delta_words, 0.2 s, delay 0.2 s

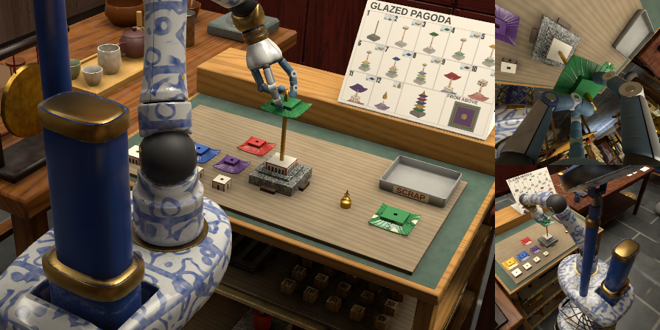R 108 746 1615, 40 89 -24, 77 -47 -44, 42, tips 0 16 116, 33 14 148, -32 15 148. Base. Camera 1777, 2 50 87, 100 -4 0

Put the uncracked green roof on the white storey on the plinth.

R down 79 near 1 tipaway 0 close 15t500500501i489499498m511498498 B500500500
